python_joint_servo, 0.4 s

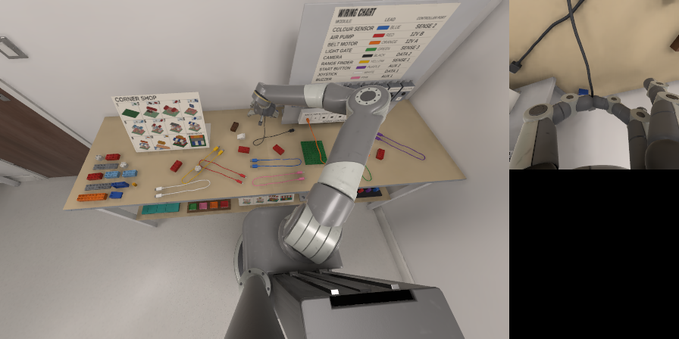R joints 39 72 70 98 -125 71 -20, 759 35 93, 48 -12 -87, 37 93 7, 0, tips 0 -14 158, 30 94 177, 0 5 162, -30 94 176. Torso joints 754. Base. Head -4 62. Camera 5 152 825, 47 -3 -88, -7 -100 0
arm.servo_j([0.675, 1.254, 1.219, 1.711, -2.179, 1.233, -0.342])
arm.gripper.move(0.000)
arm.move_thumb(0.000, -0.014, 0.158)
arm.move_index(0.030, 0.094, 0.177)
arm.move_middle(0.000, 0.005, 0.162)
arm.move_ring(-0.030, 0.094, 0.176)
torso.move(0.754)
base.move(0.000, 0.000, 0.000)
head.move(-0.070, 1.081)

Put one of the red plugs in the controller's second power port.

arm.servo_j([0.620, 1.304, 1.198, 1.633, -2.166, 1.157, -0.423])
arm.move_thumb(0.000, 0.002, 0.148)
arm.move_index(0.030, 0.094, 0.176)
arm.move_middle(0.000, -0.019, 0.143)
arm.move_ring(-0.030, 0.093, 0.177)
head.move(-0.068, 1.081)
